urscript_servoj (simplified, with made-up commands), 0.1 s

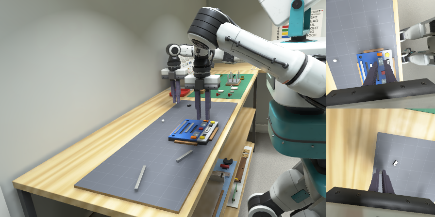R joints 90 45 -79 74 87 -100 -52, 550 -324 50, 0 0 -100, -99 16 0, 10. L joints 120 0 -109 92 -60 73 -17, 380 -61 62, 0 0 -100, -99 16 0, 24. Torso joints 227. Base. Camera 258 874 408, 28 -91 -31, -96 -27 -8
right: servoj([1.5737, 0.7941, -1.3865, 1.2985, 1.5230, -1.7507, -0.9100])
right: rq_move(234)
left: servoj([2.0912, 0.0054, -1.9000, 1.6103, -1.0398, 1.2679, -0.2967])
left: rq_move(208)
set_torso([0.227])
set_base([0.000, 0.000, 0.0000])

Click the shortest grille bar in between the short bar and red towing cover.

right: servoj([1.5909, 0.7856, -1.3740, 1.3383, 1.5355, -1.7796, -0.8604])
right: rq_move(255)
left: servoj([2.0854, 0.0612, -1.8853, 1.6498, -1.0613, 1.2864, -0.4188])
left: rq_move(128)
set_base([0.000, 0.000, 0.0001])
